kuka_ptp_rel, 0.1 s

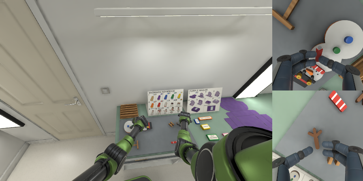R joints 39 21 56 -10 -38 -165, 513 -585 902, 0 0 -100, -67 75 0, 21, tips 0 -19 130, 12 18 131, -12 18 131. L joints -43 32 41 -41 -65 -94, 545 -120 923, -1 1 -100, 88 47 -1, 4, tips 0 11 129, 12 -11 131, -12 -10 131. Torso joints 838. Base. Camera 116 -21 1849, 72 -16 -68, -21 -98 0

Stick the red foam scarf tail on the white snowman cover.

L: PTP_REL {A1 0.06, A2 0.23, A3 -0.85, A4 0.98, A5 3.30, A6 -4.03}
L: GRIP(0.0)
